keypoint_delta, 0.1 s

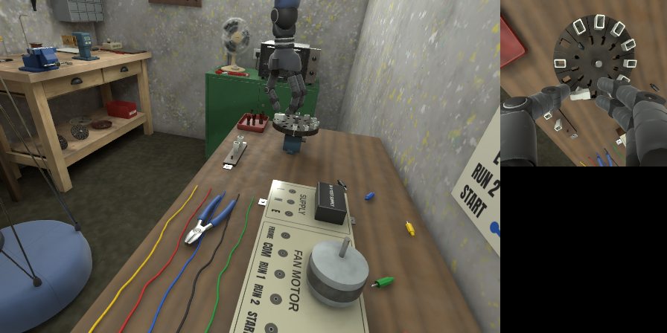R 134 253 866, 13 99 -5, 70 -13 -70, 40, tips 0 -32 176, 15 30 178, -15 30 178. Base. Camera 407, 4 49 87, 100 -8 0

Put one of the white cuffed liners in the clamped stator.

R500500502498502499503499492t500500500i500500500m500500500 B500500500
